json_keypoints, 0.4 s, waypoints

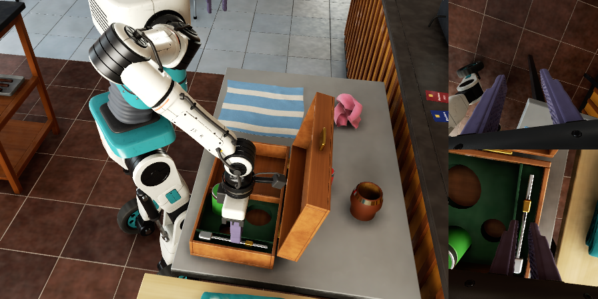R 23 -586 89, 0 0 -100, -65 -76 0, 16. L 449 299 179, 0 0 -100, 98 -20 0, 50. Base. Camera -312 -1118 973, 35 63 -69, 87 -49 0
{"right": {"points": [23.0, -585.5, 208.8, 35.1, -572.0, 88.8, 11.6, -599.3, 88.8]}, "left": {"points": [449.1, 299.1, 298.9, 483.1, 292.1, 178.9, 414.5, 305.8, 179.0]}, "base": [0.0, 0.0, 0.000]}

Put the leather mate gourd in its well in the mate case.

{"right": {"points": [38.0, -639.6, 269.1, 49.0, -625.7, 149.1, 27.4, -654.5, 149.2]}, "left": {"points": [449.1, 300.0, 298.6, 483.1, 292.5, 178.5, 414.5, 306.4, 178.7]}, "base": [-0.2, 0.1, 0.000]}
